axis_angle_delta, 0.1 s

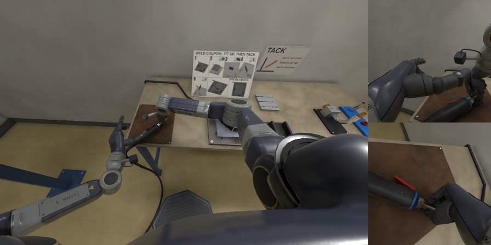R 562 -32 18, -20 -12 -97, 94 26 -23, 0, tips 15 44 122, 24 50 125, 5 41 120, -11 43 56, -22 42 51. L 476 126 131, 67 -43 -61, -74 -31 -60, 71, tips 102 -18 85, 24 -130 110, 4 -78 125, -12 -78 122, -29 -79 109. Base. Camera 104 -21 648, 56 -17 -81, -29 -96 0

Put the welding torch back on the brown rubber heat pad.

right position: -0.2 0.4 -0.5; rotation: 0.87 0.49 0.00 2.1; thumb: 0.0 2.0 -0.9; index: -0.7 -2.1 -1.1; middle: -0.1 -1.0 -0.8; ring: 0.0 0.0 0.0; little: 0.1 0.0 0.1
left position: 0.0 0.0 0.0; gripper: 7.1; thumb: 0.0 0.0 0.0; index: 0.0 0.0 0.0; middle: 0.0 0.0 0.0; ring: 0.0 0.0 0.0; little: 0.0 -0.1 0.1
base: 0.0 0.0 0.0
